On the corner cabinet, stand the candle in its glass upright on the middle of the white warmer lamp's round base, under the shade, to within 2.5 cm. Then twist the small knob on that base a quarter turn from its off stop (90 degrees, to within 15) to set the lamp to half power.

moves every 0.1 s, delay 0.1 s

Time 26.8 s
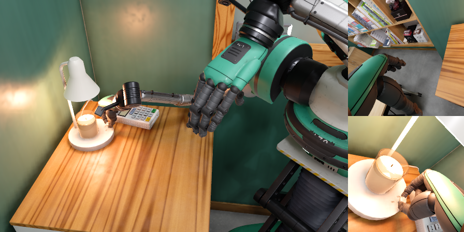C537 R442666456487599512432483572002t516534624i516559625m506545563r490543556l478542551e530655478 L520581362500600499580500560096t515512623i521394624m504394625r487393622l472396602e601556321

Rt501500500i501500500
Rt500499500i501501500
Rt500499500i501501500
Rt499499500i501501500
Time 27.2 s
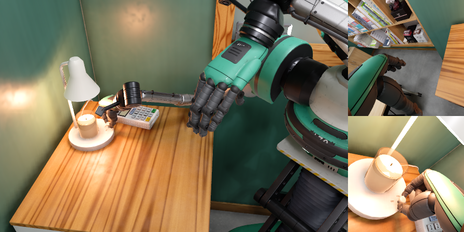C537 R443667457488599512432483572006t517532624i517562626m506545563r490543556l478542551e531655479 L521580362500600499580501560096t515512623i521394624m504394625r487393622l472396602e601556321

Rt500498500i501502500
R500500500t499491500i499509500m500499504r500499502l500499501 L500500500
Rt499490500m500498507r500498506l501498505
R500499500t499494500i498505499m500498508r500500505l500499504
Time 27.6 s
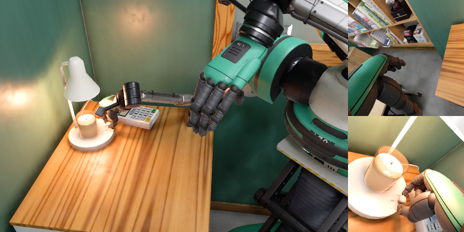C537 R443667457489599512432484572016t516525624i517569626m506543567r490541559l478540553e531655479 L521580362500600499580501560096t515512623i521394624m504394625r487393622l472396602e601556321

Rt500499500m500500506r500499503l500499503
R500498500i499500500m500501504r500500502l500500502
R501495500m500500502r500500502
R504489502500499500500m500500502r500500502l501500502e500495506
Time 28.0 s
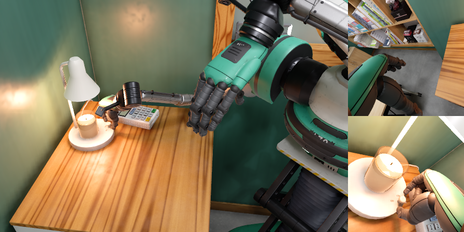C537 R443666457489599512432484572018t515524624i515570626m506543573r490541563l478540557e531655479 L521580362500600499580501560096t515512623i521394624m504394625r487393622l472396602e601556321

R508481507500497500500r500500502
R514476517501493500500r500500502l500500502
R519476529501488500500r500500502
R520476535500485500500l500500501
